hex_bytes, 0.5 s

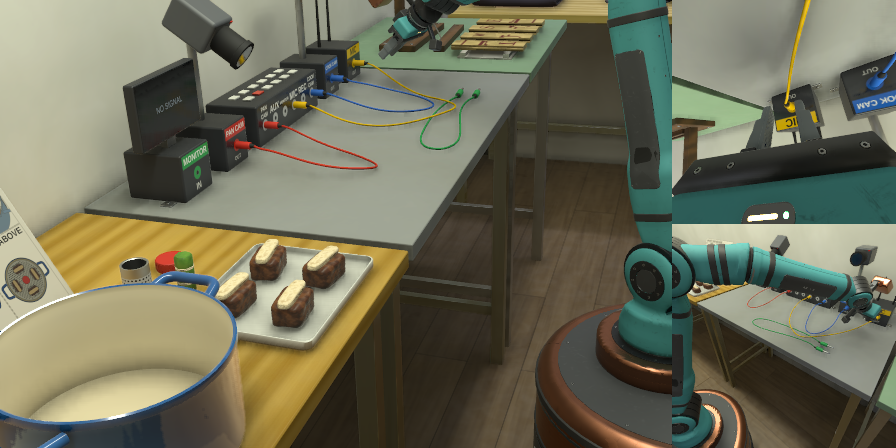R 103 501 2167, -58 70 43, -60 -1 -80, 30. Camera 1439, -2 41 91, 100 6 0

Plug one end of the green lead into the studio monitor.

AC58C4565B147A7AF9B9A
